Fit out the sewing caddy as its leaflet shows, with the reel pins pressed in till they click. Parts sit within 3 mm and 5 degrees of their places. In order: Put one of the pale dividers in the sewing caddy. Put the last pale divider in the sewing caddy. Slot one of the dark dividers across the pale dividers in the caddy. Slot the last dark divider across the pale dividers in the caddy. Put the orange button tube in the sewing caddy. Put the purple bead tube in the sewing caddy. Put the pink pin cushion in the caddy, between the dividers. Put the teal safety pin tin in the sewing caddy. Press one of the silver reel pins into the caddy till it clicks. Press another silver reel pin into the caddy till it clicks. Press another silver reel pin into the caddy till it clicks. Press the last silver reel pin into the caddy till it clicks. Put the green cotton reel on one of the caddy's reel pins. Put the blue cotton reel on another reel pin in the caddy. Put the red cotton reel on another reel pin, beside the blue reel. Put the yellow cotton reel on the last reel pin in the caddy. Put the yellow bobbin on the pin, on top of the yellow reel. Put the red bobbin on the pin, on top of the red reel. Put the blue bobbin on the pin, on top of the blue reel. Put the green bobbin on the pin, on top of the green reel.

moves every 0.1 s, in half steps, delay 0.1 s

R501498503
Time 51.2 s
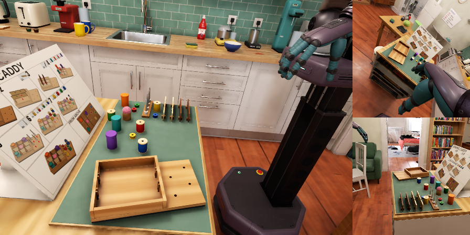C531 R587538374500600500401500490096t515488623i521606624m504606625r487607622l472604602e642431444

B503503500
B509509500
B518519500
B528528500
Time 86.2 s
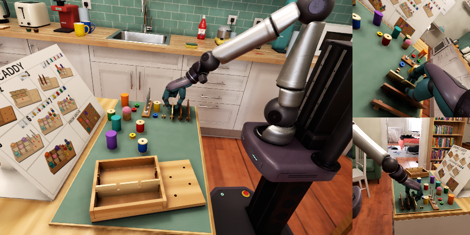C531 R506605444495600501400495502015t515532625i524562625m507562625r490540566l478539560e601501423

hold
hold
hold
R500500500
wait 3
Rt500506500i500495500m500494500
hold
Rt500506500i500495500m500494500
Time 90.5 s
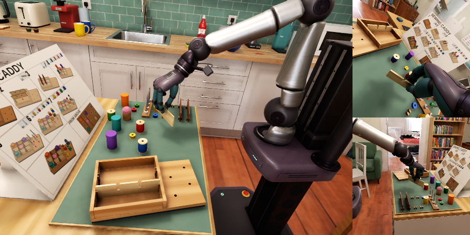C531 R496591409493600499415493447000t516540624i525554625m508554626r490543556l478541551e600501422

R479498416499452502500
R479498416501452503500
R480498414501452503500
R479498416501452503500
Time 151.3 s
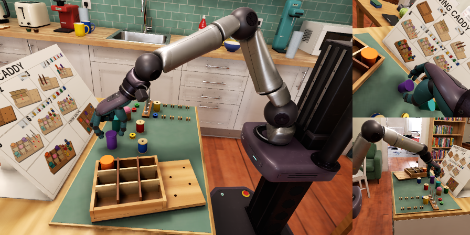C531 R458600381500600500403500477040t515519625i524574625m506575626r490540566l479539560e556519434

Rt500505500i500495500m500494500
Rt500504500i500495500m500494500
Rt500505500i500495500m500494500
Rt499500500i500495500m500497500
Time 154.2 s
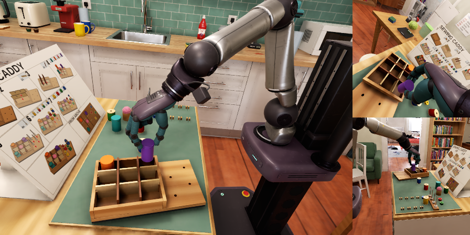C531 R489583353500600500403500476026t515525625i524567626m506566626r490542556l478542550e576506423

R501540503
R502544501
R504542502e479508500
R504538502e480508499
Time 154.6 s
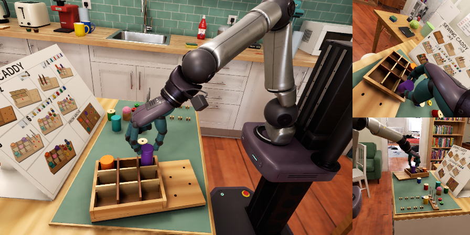C531 R489589353500600500403500475026t515525625i524567626m506566626r490542556l478542550e574507423

R502532501500500500500
R501524503
R502514501t502517496r500501500
hold
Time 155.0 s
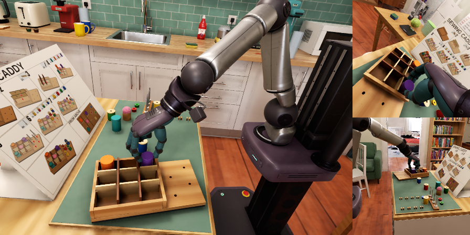C531 R489595353500600500403500475026t515525625i524567626m506566626r490542556l478542550e571508422

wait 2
Rt501509498i499496499m500496498
Rt500501500i500500501m500499500
Rt500498500i500502500m500502500
Rt500496500i500504500m500504500
Rt500491500i500510499m500511500r500499502l500499501
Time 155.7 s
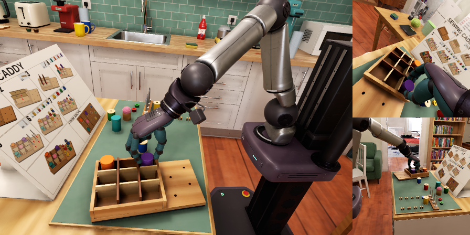C531 R489595353500600500403500475030t515523625i524568626m506568626r490543556l478542550e571508422

Ri500510499r500500504l501498505
Rt500496500i500510500m500506500r500499504l500499504
Ri500504500r500498506l501498504
Rt500501499i500499500m500503500r500498505l501499504
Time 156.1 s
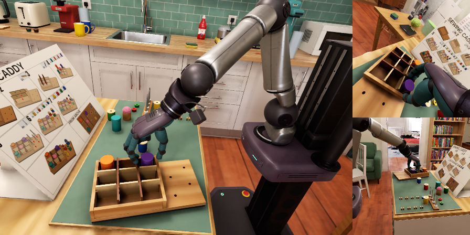C531 R489596353500600500403500475046t515516625i524579625m506575625r490542560l478540554e571508422

Rt500501500i500497500r500499504l501499504
R501490503m500502500
R501474503r500500502l500500502
R499454511
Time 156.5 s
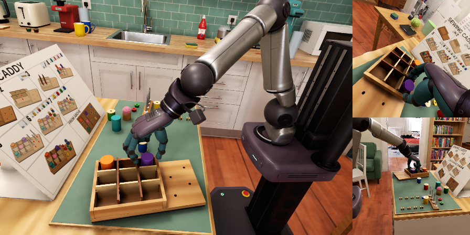C531 R489595353500600500403500475045t515517625i524577625m506577625r490540565l479539559e571508422

R494440524m500499500
R484442548500502500500
R472456578
R462474602500504500500
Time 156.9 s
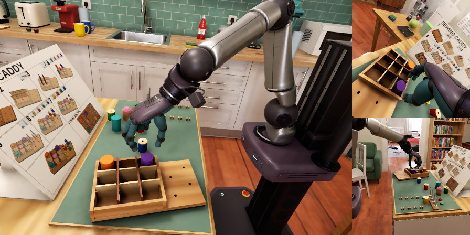C531 R488587357500600500403500475045t515517625i524577625m506577625r490540566l478539559e575507424

R454492620e511502547
R453506627500504500500e502508551
R451514630
R453516631500504500500
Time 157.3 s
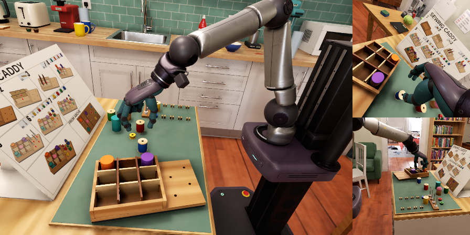C531 R480585376500600500403500477045t515517625i524577625m506577625r490540566l478539560e577507431

R453516631
R453518631500504500500
R451518630500504500500
R453516627e480528562
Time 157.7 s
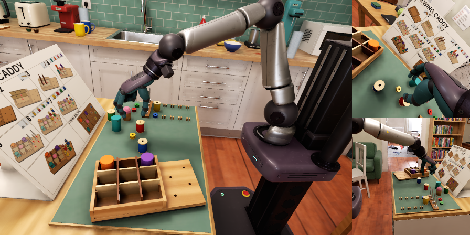C531 R472588397501600500402501479045t515517625i524577625m506577625r490540566l478539560e576509439

R454516620499504502500e479532561
R460514608e482530556
R468512590e483528545
R478508563502502501500e488520532
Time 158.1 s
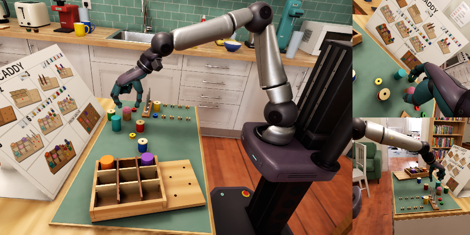C531 R464591416500600499402500481045t515517625i524577625m506577625r490540566l478539560e572514449

R487504536
hold
hold
hold
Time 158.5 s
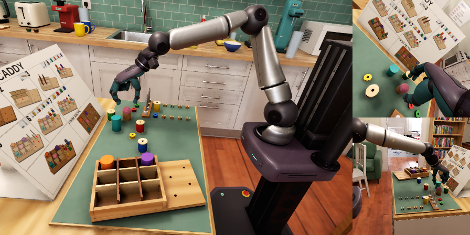C531 R462592423500600500402500481045t515517625i524577625m506577625r490540566l478539560e571517453

hold
hold
hold
R503500499
R504500497
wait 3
R497508505
R494520511
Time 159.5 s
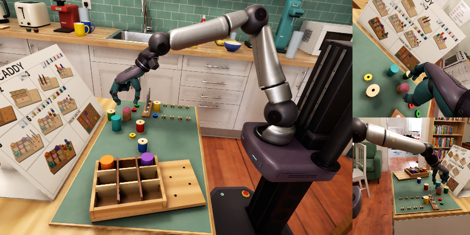C531 R462592422500600500402500481045t515517625i524577625m506577625r490540566l478539560e571516453

R494532511
R499538506
R501536503
R502530501
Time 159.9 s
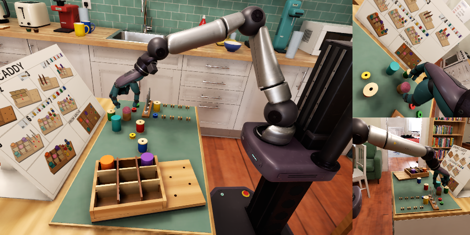C531 R461597424500600500402500481045t515517625i524577625m506577625r490540566l478539560e569518454

R502518501
hold
hold
hold
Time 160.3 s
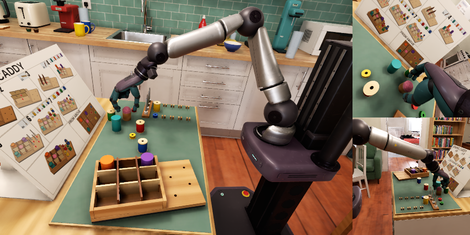C531 R461601424500600500402500481045t515517625i524577625m506577625r490540566l478539560e568519454

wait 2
Rt500506500i500495500m500495500
hold
Ri500495500m500495500
Rt500505500i500495500m500495500
Rt500505500i500495500m500495500
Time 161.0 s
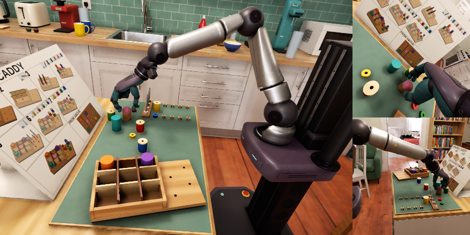C531 R461601424500600500402500481035t515522625i524572625m506572625r490540566l478539560e568519454

Rt500505500i500495500m500495500
Rt500505500i500495500m500495500
Rt500501499i500495500m500495500
Rt500503499i500499500m500499500
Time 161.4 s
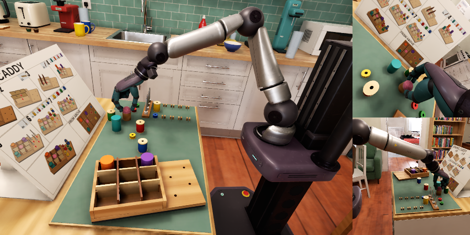C531 R461601424500600500402500481025t515526625i524566626m506567625r490540566l478539560e568519454

R503500499t500508498i499498499m500499499r500500499l501500499
Rt500510498m500499499r500500497l501500497
Ri499497499m500497499
R502492501r500500497
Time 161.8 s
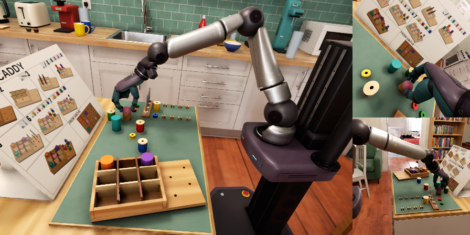C531 R461601424500600500402500481024t515527624i524566625m506566625r490540565l479539558e568519454

R500480500t501507499r500500497l500500497
R501462498
R504446493r500500497l500501498
R508438477
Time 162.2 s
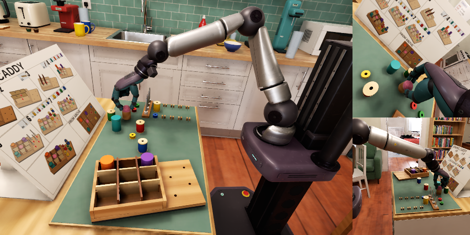C531 R461598424500600500402500481023t515528625i523566625m506566626r490540561l479539555e569518454

R511436454
R517444425r500501499l500501499
R523454401e508476455
R528468384
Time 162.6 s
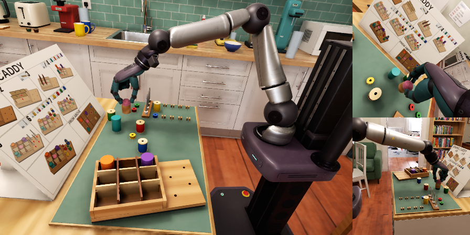C531 R462589418500600500402500481023t515528625i523566625m506566626r490540559l478540554e571515450

R530478376m500496498r500501499
R531486369
R531492369
R532494368498498499500
